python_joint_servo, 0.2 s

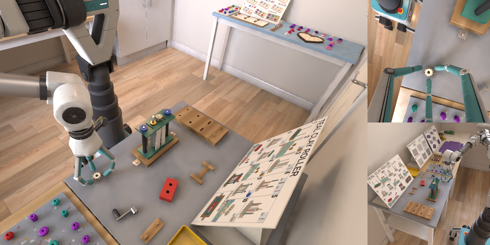R joints 112 72 -126 136 80 -73 75, 422 -306 16, -1 0 -100, 98 -19 0, 39, tips 0 -26 199, 23 13 199, -22 13 199. Torso joints 306. Base. Camera 835 -450 637, -41 60 -69, 76 64 10
arm.servo_j([1.951, 1.261, -2.199, 2.375, 1.391, -1.281, 1.304])
arm.gripper.move(0.039)
arm.move_thumb(0.000, -0.026, 0.199)
arm.move_index(0.023, 0.013, 0.199)
arm.move_middle(-0.022, 0.013, 0.199)
torso.move(0.306)
base.move(0.000, 0.000, 0.000)

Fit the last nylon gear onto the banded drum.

arm.servo_j([1.940, 1.259, -2.203, 2.373, 1.377, -1.272, 1.308])
